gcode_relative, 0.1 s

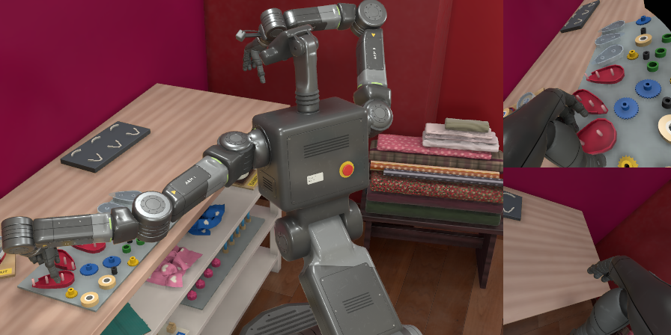R 434 -22 1099, 0 0 -100, 100 0 0, 96, tips 15 -12 123, 21 106 124, 4 106 125, -13 107 122, -28 104 102. L 19 743 876, -4 -20 -98, -98 20 0, 42, tips 15 -8 125, 15 -85 126, 6 -44 75, -10 -40 66, -21 -39 60. Base. Camera -1387 873 1941, 78 -37 -51, -44 -90 -1

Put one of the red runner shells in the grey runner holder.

T2 G91 G1 X2.5 Y1.9 Z-5.5 A0.0 B0.0 C0.0 S41.9
